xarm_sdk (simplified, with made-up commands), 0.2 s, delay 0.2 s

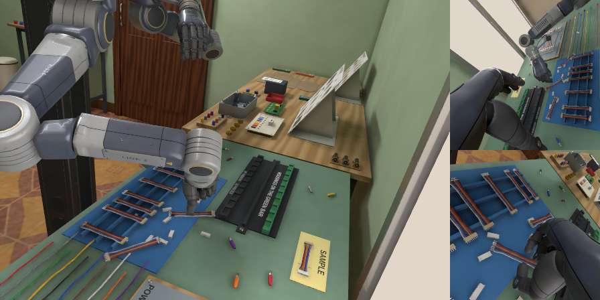R 353 -288 36, 0 1 -100, -11 99 1, 8, tips 18 30 107, 18 64 107, 6 43 74, -10 40 66, -21 39 60. L 252 38 319, 9 -24 -97, -33 91 -26, 96, tips 15 12 123, 21 -106 124, 4 -106 125, -13 -107 122, -28 -104 102. Base. Camera 437 -889 490, -4 90 -44, 99 10 12
right.set_servo_cartesian([353.4, -288.0, 35.9, 179.2, 0.3, -173.5])
right.set_gripper_position(72)
right.move_thumb(17.8, 30.4, 106.6)
right.move_index(18.0, 63.8, 107.4)
right.move_middle(6.4, 43.3, 74.2)
right.move_ring(-9.8, 40.1, 66.1)
right.move_little(-21.4, 39.1, 59.5)
left.set_servo_cartesian([251.8, 38.2, 318.7, -165.1, 0.0, -159.9])
left.set_gripper_position(850)
left.move_thumb(15.1, 12.0, 123.1)
left.move_index(21.1, -105.7, 124.2)
left.move_middle(4.0, -106.2, 125.3)
left.move_ring(-12.5, -106.9, 121.5)
left.move_little(-28.1, -104.4, 102.2)
base.move(0.0, 0.0, 0.0)

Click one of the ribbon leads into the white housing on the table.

right.set_servo_cartesian([338.1, -273.9, 21.2, 178.8, 0.0, -166.5])
right.set_gripper_position(76)
right.move_thumb(17.9, 30.0, 106.0)
right.move_index(18.0, 63.8, 107.3)
right.move_middle(6.4, 43.3, 74.4)
right.move_ring(-9.9, 40.1, 66.2)
right.move_little(-20.8, 39.1, 59.0)
left.set_servo_cartesian([252.0, 38.3, 318.8, -165.1, 0.0, -159.9])
base.move(-0.1, 0.0, 0.0)
